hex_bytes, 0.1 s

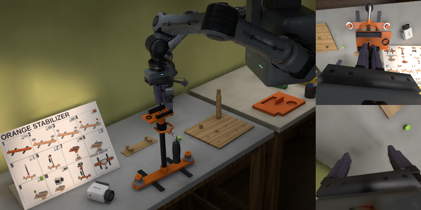R -9 945 1797, 0 100 0, 16 0 -99, 94. L -34 700 1412, 0 100 0, -90 0 -43, 8. Base. Camera 1049, -3 46 89, 100 6 0

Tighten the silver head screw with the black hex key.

8008008008008008000008008008007FC7FC6B7FFF800800800
